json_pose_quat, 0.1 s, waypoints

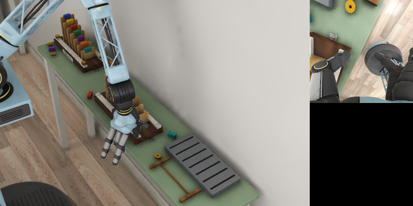R 487 -301 61, 8 4 -100, -91 -40 -9, 66, tips 0 -43 175, 30 124 157, 0 47 178, -30 125 157. Base. Camera -60 -1420 1284, 40 66 -63, 86 -51 0
{"arm": {"position": [0.487, -0.301, 0.061], "rotation": [0.038, -0.835, 0.548, -0.026], "gripper": 0.066, "thumb": [0.000, -0.043, 0.175], "index": [0.030, 0.124, 0.157], "middle": [0.000, 0.047, 0.178], "ring": [-0.030, 0.125, 0.157]}, "base": [0.000, 0.000, 0.000]}

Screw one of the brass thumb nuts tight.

{"arm": {"position": [0.488, -0.301, 0.060], "rotation": [0.038, -0.838, 0.543, -0.025], "gripper": 0.069, "thumb": [0.000, -0.047, 0.175], "index": [0.030, 0.124, 0.158], "ring": [-0.030, 0.124, 0.158]}, "base": [0.000, 0.000, -0.001]}
